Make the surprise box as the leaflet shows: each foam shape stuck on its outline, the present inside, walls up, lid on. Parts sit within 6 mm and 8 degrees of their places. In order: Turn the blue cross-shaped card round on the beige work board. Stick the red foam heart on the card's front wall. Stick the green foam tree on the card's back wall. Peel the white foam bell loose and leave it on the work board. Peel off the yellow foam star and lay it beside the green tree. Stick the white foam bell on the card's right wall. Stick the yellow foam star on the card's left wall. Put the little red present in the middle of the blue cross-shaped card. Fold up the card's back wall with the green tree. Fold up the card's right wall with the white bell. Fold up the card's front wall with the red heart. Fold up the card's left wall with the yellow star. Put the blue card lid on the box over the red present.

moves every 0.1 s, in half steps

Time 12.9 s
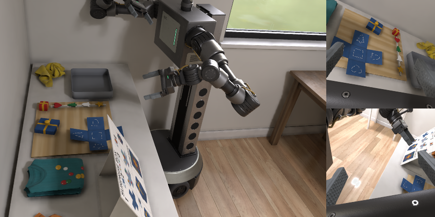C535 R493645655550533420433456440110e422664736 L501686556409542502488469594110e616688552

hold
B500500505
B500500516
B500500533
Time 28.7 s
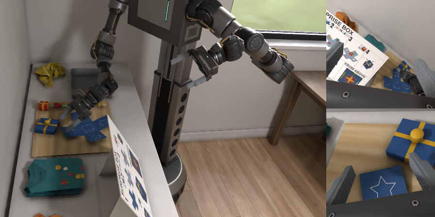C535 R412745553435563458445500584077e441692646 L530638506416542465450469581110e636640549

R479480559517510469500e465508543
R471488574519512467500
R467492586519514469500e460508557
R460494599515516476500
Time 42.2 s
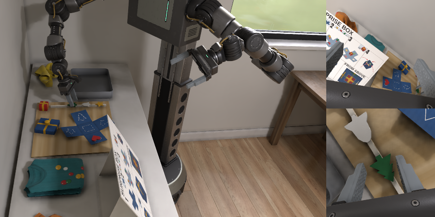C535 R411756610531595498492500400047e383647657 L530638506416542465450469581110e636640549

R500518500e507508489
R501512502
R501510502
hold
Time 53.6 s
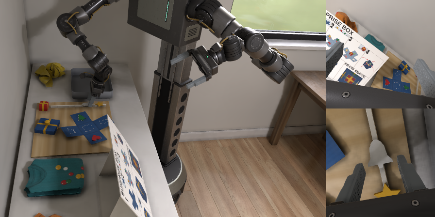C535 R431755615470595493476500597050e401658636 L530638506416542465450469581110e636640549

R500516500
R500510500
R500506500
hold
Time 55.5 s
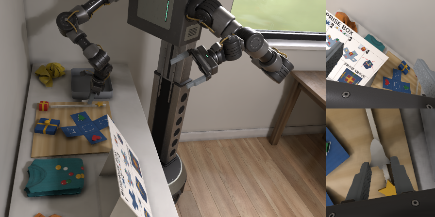C535 R431751614470595495484500599030e402655632 L529638506416542465450469581110e636640549

R508480485500538500500e526460443
R508486487502540499500e527460447
R508488485502540499500e528462451
R508490485500540500500e522476465
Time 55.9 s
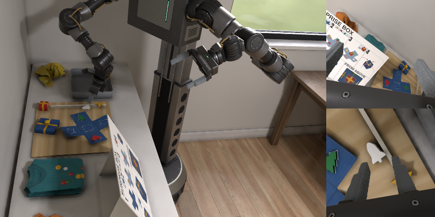C535 R433748610470595504512500599035e407646621 L530638506416542465450469581110e636640549

R508490485500538500500e517488480
R510492484500540500500e518484477
R508492485500538500500e518482477
R510492484500538500500e515490482
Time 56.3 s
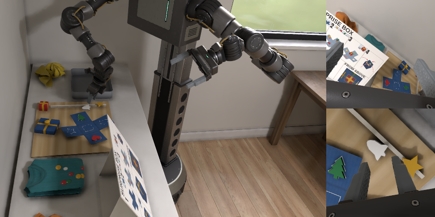C535 R434746607471595512539500592035e410643616 L530638506416542465450469581110e636640549

R512492484500540500500e511498490
R510496484500540500500e512488486
R509496482500540500500e515484482
R509494482500538500500
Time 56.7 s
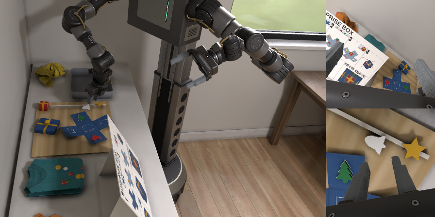C535 R436745604476595519563500577035e413641613 L530638506416542465450469581110e636640549

R511494482500538500500
R513496481500538500500
R511498482500540500500
R511496482500540500500e511490488
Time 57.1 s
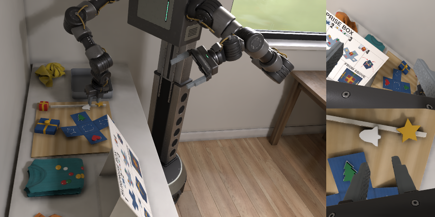C535 R439744600482595525582501557035e415642613 L530638506416542465450469581110e636640549

R511496482500540500500e510486486
R510496480500538500500e510494491
R513498481499540498500e504504499
R511500482499540498500
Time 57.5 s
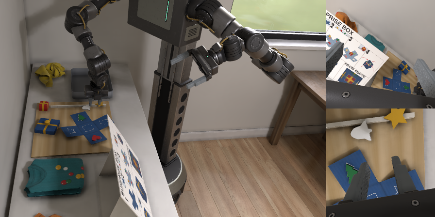C535 R441743596490595529595500532035e416640611 L530638506416542465450469581110e636640549

R511500482500538500500e507500496
R510500480500538500500e510494491
R512498479500538500500
R512500479500540500500
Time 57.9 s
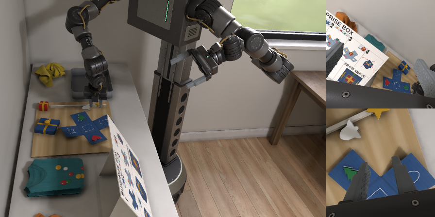C535 R444743592498595531600500505035e418640610 L530638506416542465450469581110e636640549

R512500479500540500500
R510502480500540500500
R510502480500540500500
R512504479500538500500
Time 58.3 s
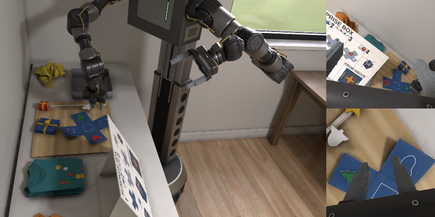C535 R446744588507595530597500476035e419643610 L530638506416542465450469581110e636640549

R512504479500538500500
R512504479500540500500
R510504478498540501500
R508506479498540501500
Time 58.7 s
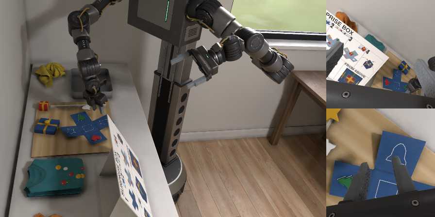C535 R448744583515595527587501450035e419646611 L530638506416542465450469581110e636640549

R510508480500538500500
R511510482499540498500
R512512479499538498500
R509520482500538500500
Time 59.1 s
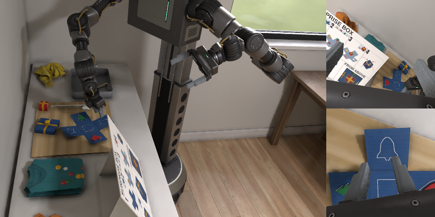C535 R450746579522595522569500428035e419649613 L530638506416542465450469581110e636640549

R508524485500532500500
R504518492500520500500
hold
hold
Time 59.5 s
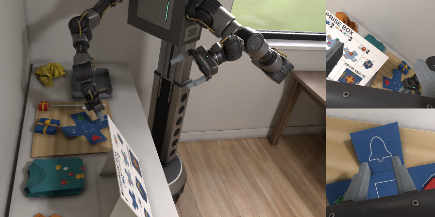C535 R451750577526595518557500418035e421652614 L530638506416542465450469581110e636640549

hold
R497486509498488501515
R495474516499476503500
R495474518497466503500
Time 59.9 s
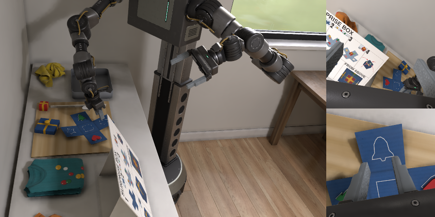C535 R451747578523595519564500423037e418651615 L530638506416542465450469581110e636640549

R496482520499462503500
R496488520499460503500
R496490520498460501500
R494492521496460501500
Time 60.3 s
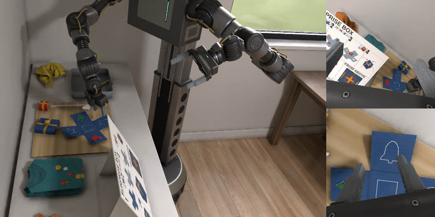C535 R450744582516596523582500443050e417647613 L530638506416542465450469581110e636640549

R492492521496462501500e492482494
R494494521497460503500
R496494520498460501500
R496494520498460501500
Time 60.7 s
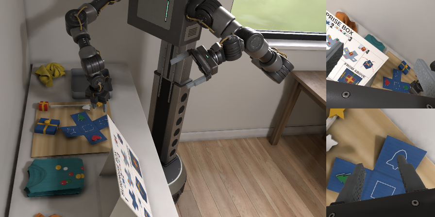C535 R449743587508597524595500469050e416644613 L530638506416542465450469581110e636640549

R493494519498462501500
R494496521496462501500
R494498521496460501500
R496498520496460499500
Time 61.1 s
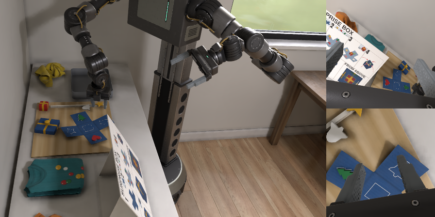C535 R448742591501597523600500496050e415642613 L530638506416542465450469581110e636640549

R496496520497460499500
R496496520497460499500e493484498
R496498520497460499500e495486497
R496500520496460499500e494488500
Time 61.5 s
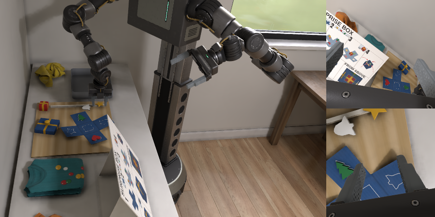C535 R447742594496598521598500521050e413640613 L530638506416542465450469581110e636640549

R496500520496462499500
R495498518497462499500
R494498521497460499500
R496500520497460499500
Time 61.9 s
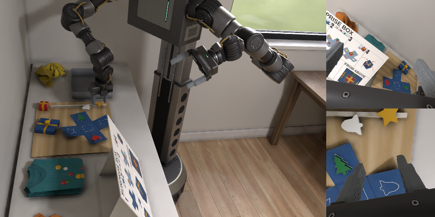C535 R446741598491598516586500551050e411638613 L530638506416542465450469581110e636640549

R495500518497462499500
R497500518497462499500
R497500518497460497500
R498502520497460497500e492492502
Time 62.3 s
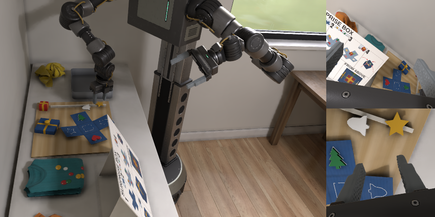C535 R446742602488599511569500573050e410637614 L530638506416542465450469581110e636640549

R496502520499462496500e492492502
R497502522499460498500e485506513
R496502520499460498500e480518523
R498504520499460496500e483510518
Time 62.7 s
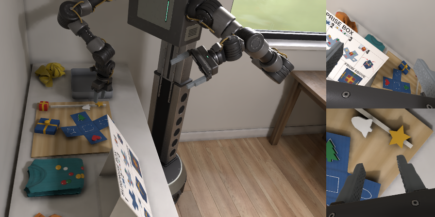C535 R445742606487599507546500589050e407638617 L530638506416542465450469581110e636640549

R498504520499460496500e484506516
R497504518497462497500e480514523
R500504519499462496500e479520528
R498504520499460496500
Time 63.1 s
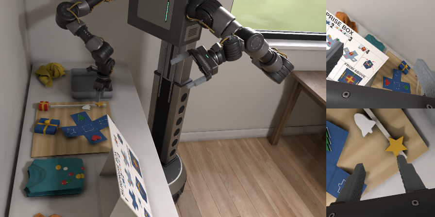C535 R445743610489599502519500598050e403640621 L530638506416542465450469581110e636640549

R498506520499460496500
R498506520499460498500
R498508520501462497500e482520529
R499508517501462496500e479522534
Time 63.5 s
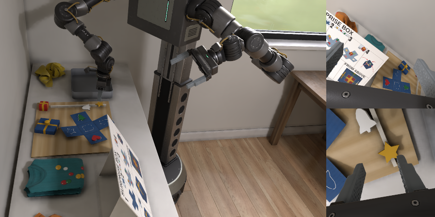C535 R444744613490600499494500600050e400642625 L530638506416542465450469581110e636640549

R499510517501460496500
R499510517499460496500
R499514517501460497500e487516525
R499520515501462497500e486528536
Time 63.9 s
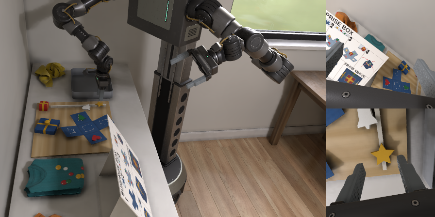C535 R444746617494600497463500593050e397645630 L530638506416542465450469581110e636640549

R500524513501466497500
R498518507499480498500
R499508504
hold
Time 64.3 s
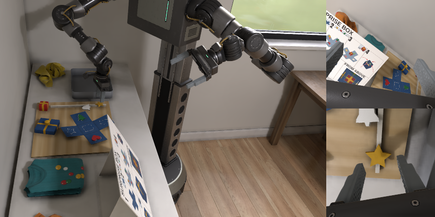C535 R444750619495600497449500586050e396648635 L529638506416542465450469581110e636640549

R500498500500500500500
hold
R500500500
R500502500
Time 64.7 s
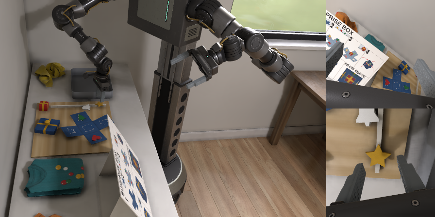C535 R444750619495600497449500586050e395648635 L530638506416542465450469581110e636640549

R500514500500498500500
R502524499
R502532499500496500500
R502530499
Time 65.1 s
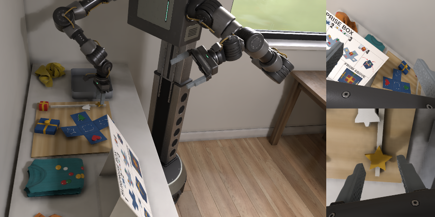C535 R444754619495600497448500585050e397651635 L530638506416542465450469581110e636640549

R499526498500498500500
R500520500
R500514500
R500508500
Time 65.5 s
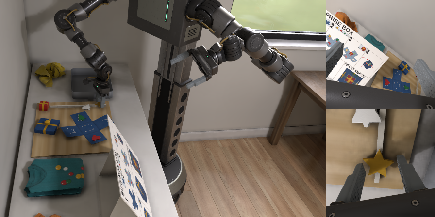C535 R444758619496600497447500585050e398654636 L530638506416542465450469581110e636640549

hold
hold
R499500503500500500484
hold
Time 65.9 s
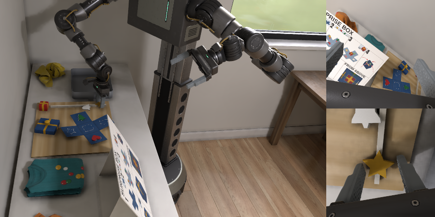C535 R444759619496600497447500585044e398654636 L530638506416542465450469581110e636640549

R500500500
hold
hold
hold
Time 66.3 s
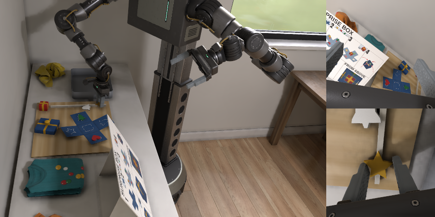C535 R444759619495600497447500585037e398654636 L530638506416542465450469581110e636640549

hold
R500484500
R497468499498500501496
R489456480494498508509
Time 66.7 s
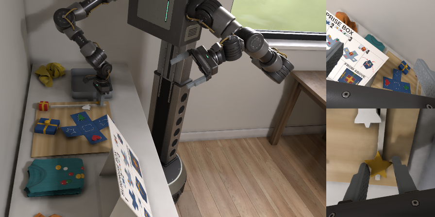C535 R444755618495600496447501585036e397652636 L530638506416542465450469581110e636640549

R481456462490494516500
R474460439485490524490
R468468426481488527500e531472446
R464474413481486527500e532472448
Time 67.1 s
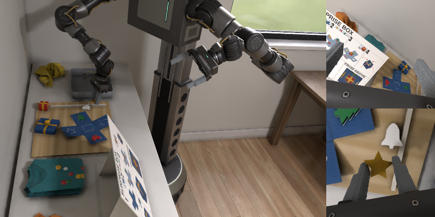C535 R438747606480597484441501581035e400647628 L530638506416542465450469581110e636640549

R459478404483486524509e526472458
R457482400487484517500e514472472
R467488423492488509500
R483496459
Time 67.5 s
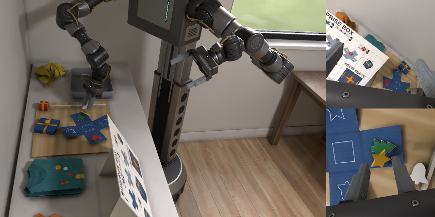C535 R431744588472593475434500575035e403641621 L530638506416542465450469581110e636640549

R497500490498498501500
hold
hold
R500498500500502500519
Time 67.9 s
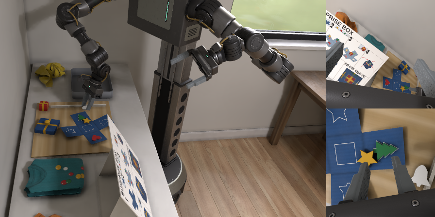C535 R431744588472592475433500575041e403641621 L530638506416542465450469581110e636640549

R497488505502512499500
R495478512503524497500
R497480516503534497500
R497488518503538495500
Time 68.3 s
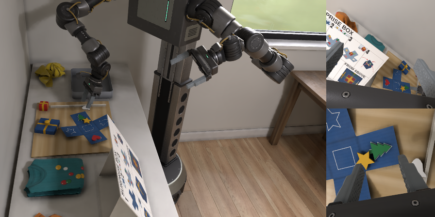C535 R430741590469593481448500585054e404640620 L530638506416542465450469581110e636640549

R497494518504540494500
R493496519504540494500
R495500518504540494500
R496502520503540495500e504492492
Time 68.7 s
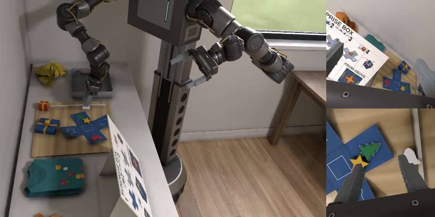C535 R429740593470595491470499596054e404641621 L530638506416542465450469581110e636640549

R498502520503540495500e506484487
R497502518503540495500e501492496
R497502518503540495500e496504506
R496504520502540493500e493496504
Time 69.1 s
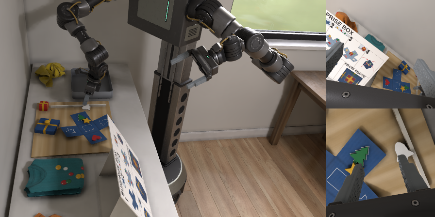C535 R429741597472596501498498600054e404640620 L530638506416542465450469581110e636640549

R497506518500540494500e494488500
R497506516500538494500e493494504
R499506517500538494500e489504512
R499506515500540494500
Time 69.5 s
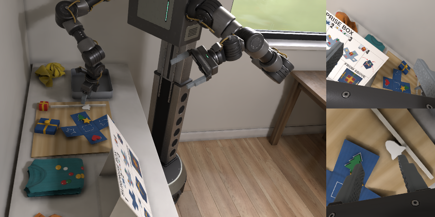C535 R428742601478597508526498597054e403639621 L530638506416542465450469581110e636640549

R499508515498540494500
R499508515498540494500
R499510515498538494500
R498510513498538494500
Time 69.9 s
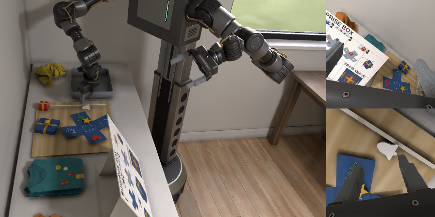C535 R428743604485598513552497585054e400642625 L530638506416542465450469581110e636640549

R500510513496540495500
R499510511496540495500
R499512511496538495500
R499512511496538495500
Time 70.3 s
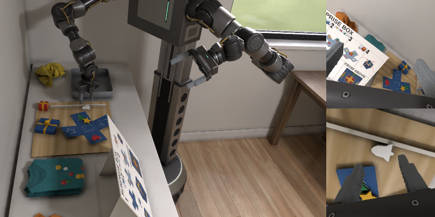C535 R428746606493599513576497565054e396645631 L530638506416542465450469581110e636640549

R501512508494540496500
R500514506494540496500
R500520506496538495500e491514524
R499522504497534497500
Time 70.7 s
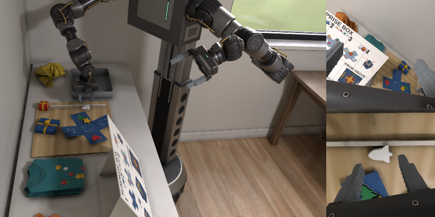C535 R428749608499599511591496542054e394648637 L530638506416542465450469581110e636640549

R501516504497522499500
hold
hold
hold
R501512502500502500500
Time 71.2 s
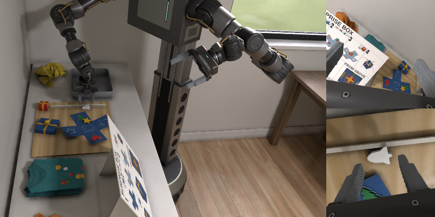C535 R428751608500599510593496536054e394649639 L530638506416542465450469581110e636640549

R501524504
R501532504503504501500
R501530502
R501526502501502502500
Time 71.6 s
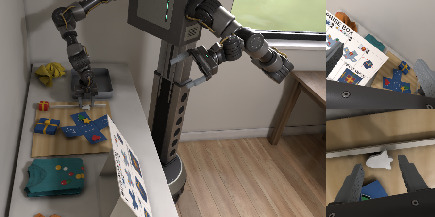C535 R428756608500599512594496533054e396653638 L530638506416542465450469581110e636640549

R501520502
R498514501
R500508500
R500504500
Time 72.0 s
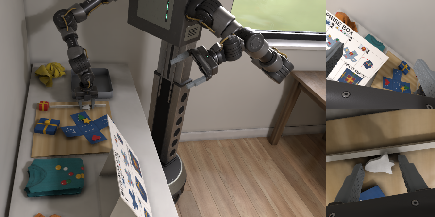C535 R428759608499599512594497533054e397655638 L530638506416542465450469581110e636640549

hold
hold
R500500500500500500484
hold
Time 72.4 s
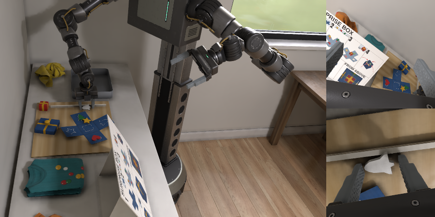C535 R428760608499599511594497533047e397655638 L530638506416542465450469581110e636640549

hold
hold
hold
hold
hold
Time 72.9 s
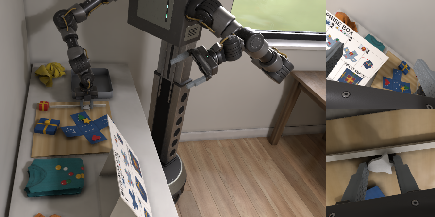C535 R428760608499599512594497533040e397655638 L530638506416542465450469581110e636640549

R500484500
R500468500500498500500
R503460495497488499500
R508464493497474499500
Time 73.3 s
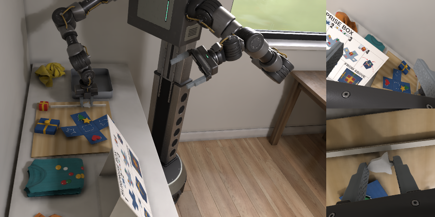C535 R429755608499599511593497536039e395652638 L530638506416542465450469581110e636640549

R510474491497464499500
R509482489497462499500e501478479
R511488488497460499500
R511488488497460499500
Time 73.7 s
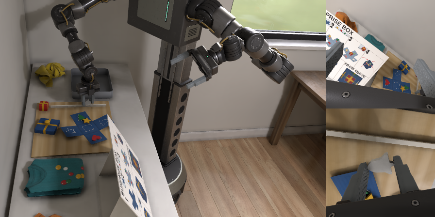C535 R431750606498600508580497559039e395648635 L530638506416542465450469581110e636640549

R511492490497460497500
R509492489497460497500
R511492488497460497500
R513492487497460497500
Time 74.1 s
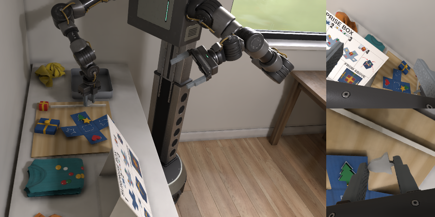C535 R433749603497600506560497580039e396646632 L530638506416542465450469581110e636640549

R513492487497460497500
R513492487497460497500
R511494490499460496500
R511494490499460496500e507484483
